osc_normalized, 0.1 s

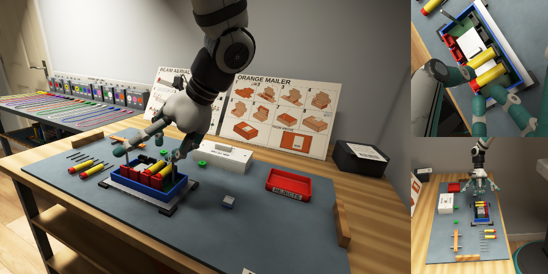R 547 -77 135, 10 49 -86, -18 -85 -50, 28, tips 0 -22 146, 112 -36 130, 13 17 147, -13 17 147, -113 -37 129. Base. Camera 166 -254 338, 90 21 -38, 25 -97 5

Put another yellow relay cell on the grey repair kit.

[-0.001, 0.000, -0.057, 0.000, 0.000, 0.000, 0.64, 0.000, 0.000, 0.000, 0.000, 0.000, 0.000, 0.000, 0.000, 0.000, 0.000, 0.000, 0.000, 0.000, 0.000, 0.000, 0.000, 0.000, 0.000]
